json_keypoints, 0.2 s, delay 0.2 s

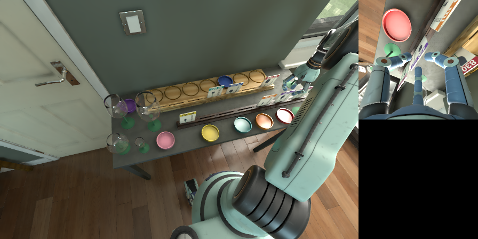R 372 -491 123, -7 0 -100, 100 0 -7, 33, tips 0 -25 147, 21 12 146, -21 12 147. Base. Head -14 62. Camera 34 195 717, 45 -11 -88, -24 -97 0
{"arm": {"points": [380.0, -491.2, 242.8, 345.3, -490.9, 125.0, 397.8, -491.0, 121.3], "thumb": [0.0, -24.8, 146.9], "index": [20.8, 11.9, 146.5], "middle": [-20.8, 12.2, 146.7]}, "base": [0.0, 0.0, 0.000], "head": [-0.240, 1.086]}

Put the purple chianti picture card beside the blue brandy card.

{"arm": {"points": [379.8, -491.0, 203.7, 345.1, -490.7, 85.8, 397.7, -490.7, 82.1], "thumb": [0.0, -24.7, 146.9], "index": [20.4, 12.2, 146.8], "middle": [-20.3, 12.2, 146.5]}, "base": [0.1, 0.1, 0.000], "head": [-0.238, 1.086]}
